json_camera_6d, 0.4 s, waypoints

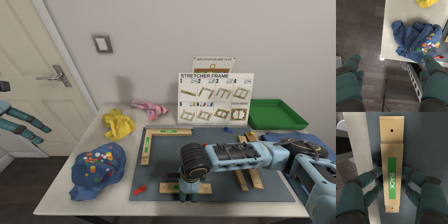R 68 291 473, -1 75 67, 1 -67 75, 30, tips 18 -23 131, 19 24 131, -19 24 131, -19 -23 131. L -417 68 336, 0 75 66, 99 -9 11, 112, tips 19 66 131, 19 -66 131, -19 -66 131, -19 66 131. Base. Camera 1356, 0 -75 -66
{"right": {"position": [0.068, 0.291, 0.473], "rotation": [-1.000, -0.012, 0.000, 0.009, -0.665, 0.747], "gripper": 0.030, "thumb": [0.018, -0.023, 0.131], "index": [0.019, 0.024, 0.131], "middle": [-0.019, 0.024, 0.131], "ring": [-0.019, -0.023, 0.131]}, "left": {"position": [-0.417, 0.068, 0.336], "rotation": [-0.143, -0.655, 0.742, 0.990, -0.094, 0.107], "gripper": 0.112, "thumb": [0.019, 0.066, 0.131], "index": [0.019, -0.066, 0.131], "middle": [-0.019, -0.066, 0.131], "ring": [-0.019, 0.066, 0.131]}, "base": [0.000, 0.000, 0.000]}

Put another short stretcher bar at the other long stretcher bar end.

{"right": {"position": [0.068, 0.291, 0.473], "rotation": [-1.000, -0.013, 0.000, 0.009, -0.665, 0.747], "gripper": 0.013, "thumb": [0.018, -0.007, 0.125], "index": [0.019, -0.001, 0.121], "middle": [-0.019, -0.001, 0.121], "ring": [-0.019, 0.002, 0.121]}, "left": {"position": [-0.417, 0.068, 0.336], "rotation": [-0.143, -0.655, 0.742, 0.990, -0.094, 0.108], "gripper": 0.112, "thumb": [0.019, 0.066, 0.131], "index": [0.019, -0.066, 0.131], "middle": [-0.019, -0.066, 0.131], "ring": [-0.019, 0.066, 0.131]}, "base": [0.000, 0.000, 0.000]}
